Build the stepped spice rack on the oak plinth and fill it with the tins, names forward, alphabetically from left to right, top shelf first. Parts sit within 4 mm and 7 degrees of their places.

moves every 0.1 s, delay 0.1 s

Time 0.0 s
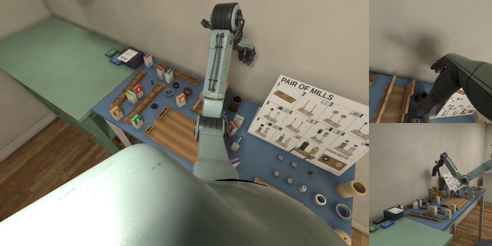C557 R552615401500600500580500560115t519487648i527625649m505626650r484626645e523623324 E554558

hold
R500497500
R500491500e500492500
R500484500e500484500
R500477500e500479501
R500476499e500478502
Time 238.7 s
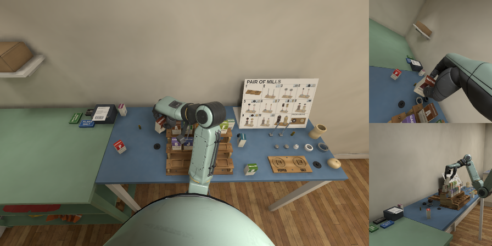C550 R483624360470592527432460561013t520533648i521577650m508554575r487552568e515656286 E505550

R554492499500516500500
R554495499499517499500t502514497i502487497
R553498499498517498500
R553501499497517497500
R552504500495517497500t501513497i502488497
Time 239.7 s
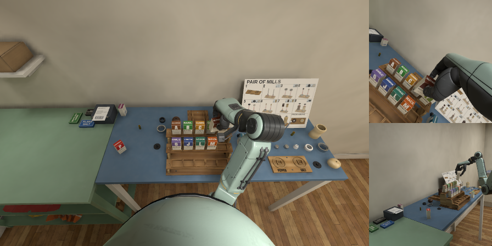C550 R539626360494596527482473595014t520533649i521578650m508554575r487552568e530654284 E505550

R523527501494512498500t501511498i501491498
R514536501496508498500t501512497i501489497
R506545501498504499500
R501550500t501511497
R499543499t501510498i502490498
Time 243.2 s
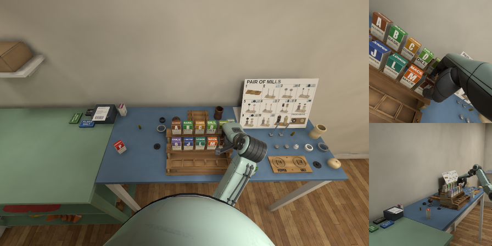C550 R549660360499598519498481598025t520526649i520586650m509553579r487550570e516663264 E505550

Rt500496500m499499508r500499507
Ri500502500m499500506r500499506
Rm500501505r500499505
hold
R500499500
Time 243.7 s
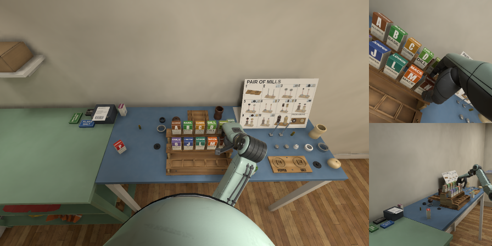C550 R549660360499598519498481598031t520522649i519591650m508552589r487549579e516663264 E505550

hold
R500499499
R500499499
R500496499
R500485498
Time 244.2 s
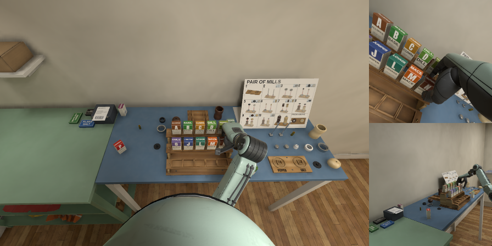C550 R549659360499598519498481598031t520522649i519591650m508553589r487549579e516663265 E505550

R501474497
R505474495500500498500
R511481492500501495500
R523492485501501490500
R533504478501501486500
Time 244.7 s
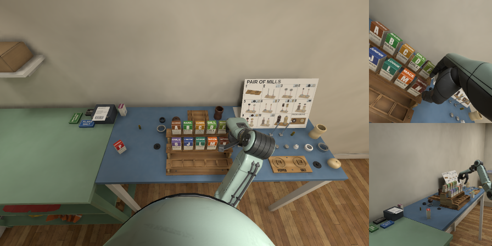C550 R555648355508598520497480598031t520522649i519591650m508553589r487549579e520661268 E505550

R538513474501501485500
R539518474501501485500
R538524476500501485500
R534529478500501484500
R528536481500501484500
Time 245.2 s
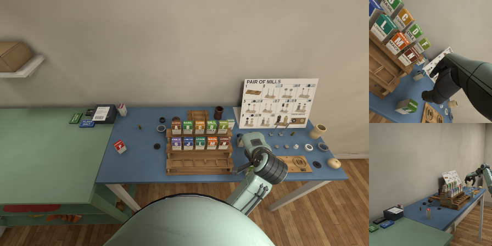C550 R577659342535591522493479598031t520522649i519591650m508553589r487549579e513664255 E505550

R521539485500502485500
R511534491500501490500
R503527497
R500515500
hold
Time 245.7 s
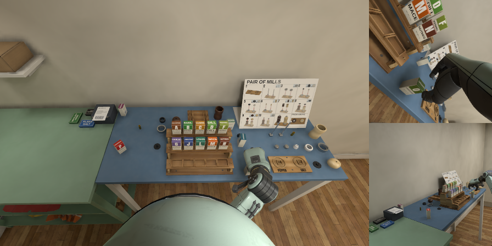C550 R583674338548585521491481598031t520522649i519591650m508553589r487549579e503665246 E505550

hold
R500500500
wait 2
R500508500t500502500i500498500
R499516500t499505500i500494500
R499518500t500509500i501491500
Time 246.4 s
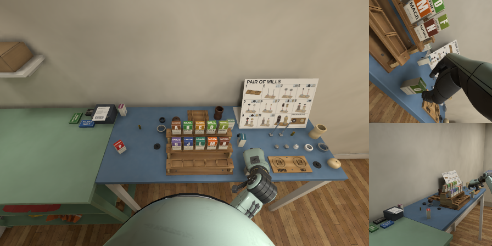C550 R583677338548585521491481598030t520523649i519590650m508553589r487549579e502665245 E505550

R500516500t500511500i501489500
R500511500t500504500i500494500
R500507500t500503500i500495500
R500503500t500503499i501495499
Rt501514496i502485495m500500497r500500497
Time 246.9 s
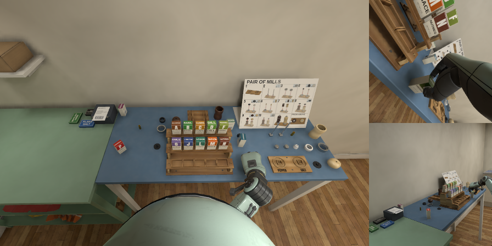C550 R583684338548585521491481598016t520532649i520580650m508553589r487549579e500665243 E505550

Rt502523493i504476492m500499496r500500496
Ri503478493
Rt502524493m500500496r500500497
Rt502523493m500500496r500500497
R500499500t502521494i503480494m500500496r500500497
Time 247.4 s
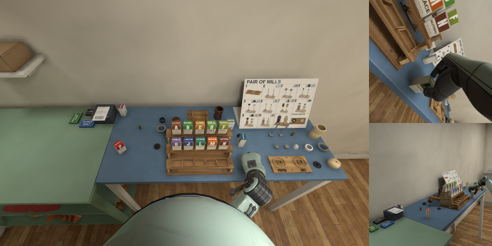C550 R583684338548585521491481598012t519534648i521577650m508552584r487549575e500665243 E505550

R500496500t502519494i503482494m500500496r500500497
R500484500t502517495i503483495m500500496r500501497
R500470500t502515496i502485496m500500496r500501497
R500458500i502486496r500501497
R499450501499500500500t502514496i502487496m500501498r500501498
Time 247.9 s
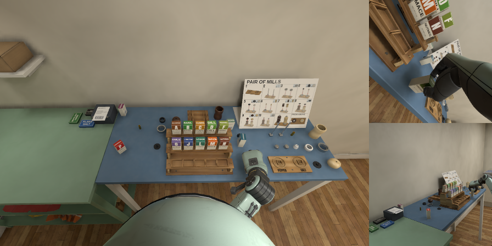C550 R583674338548585521491481598012t520533648i521577650m509552578r487550570e504665246 E505550

R494448504497501500500t501513497
R487451508495501500500i502488497m500502499r499502499
R475463512492501500500t501514496i502487496
R465474516489501500500t501515496
R459484516489501500500
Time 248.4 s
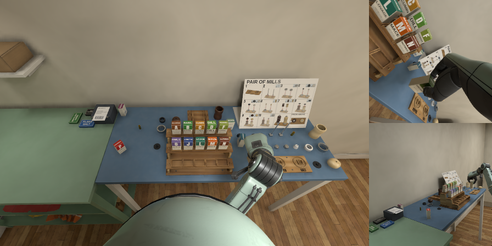C550 R575650341549586512492490599014t520533648i521577650m509554576r486552568e515663261 E505550

R456492515490501500500t501516496i502486496
R454497513492501500500t501517495i502484495
R452499511494501500500
R450501509495500500500
R448503507497500500500
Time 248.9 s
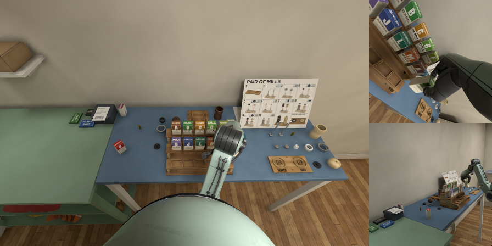C550 R552647347551586498495505600013t520533648i521577649m509554576r486552568e512662269 E505550

R447504505499501501500
R447504502501501501500
R449504499503500501500
R451504496505500501500
R452504494507501501500
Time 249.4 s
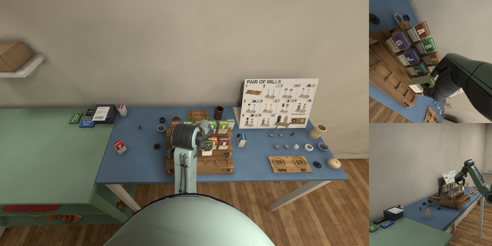C550 R523649349551586497496505600013t520533648i521577649m509554576r486552568e502663267 E505550

R454503493508501501500
R457503491509500501500
R460505489511500501500
R463507488512501501500
R475516491508500501500
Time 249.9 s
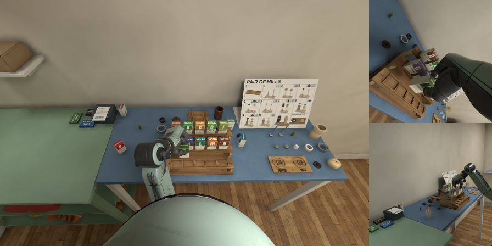C550 R496651344550586513498486599013t520533648i521577649m509554576r486552568e501665250 E505550

R490528496503500500500
R499532499
R501528500
R501518500
hold
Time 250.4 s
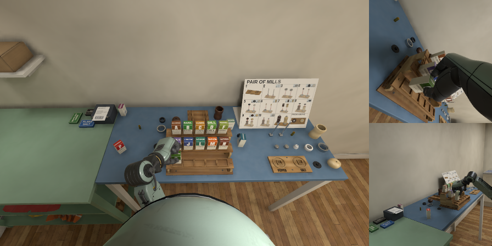C550 R491665342550585517498481598013t520533648i521577649m509554576r486552568e507665240 E505550

hold
hold
hold
R500502500500501501500
R500504500500502501500
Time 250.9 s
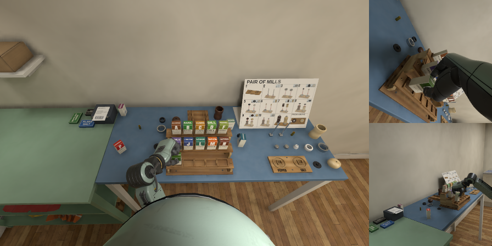C550 R492666342550585517498481598013t520533648i521577649m509554576r486552568e507665240 E505550

R500505500
R500505500
R500506499
R500506499
R500505500
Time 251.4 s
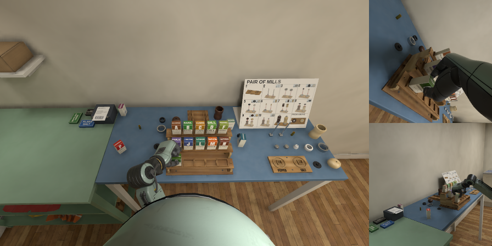C550 R492669342549585516500481598013t520533648i521577649m509554576r486552568e507665239 E505550

R500504501
hold
hold
R500500499
hold
Rt501513497i502488497
